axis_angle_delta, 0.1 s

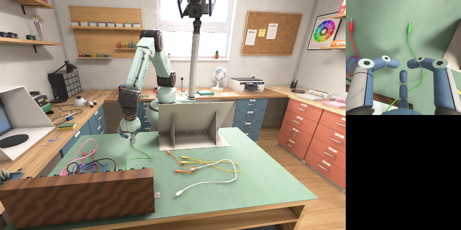R 420 -230 925, -33 -11 -94, 16 97 -17, 19, tips 0 -18 132, 15 9 132, -15 9 132. Base. Camera 1138 -112 1339, -92 13 -38, 13 99 1

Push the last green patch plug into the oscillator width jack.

position: -3.1 0.0 -1.2; rotation: 0.33 0.32 0.89 20.8; gripper: 2.0; thumb: 0.0 0.0 0.0; index: 0.0 0.0 0.0; middle: 0.0 0.0 0.0
base: 0.0 0.0 0.0
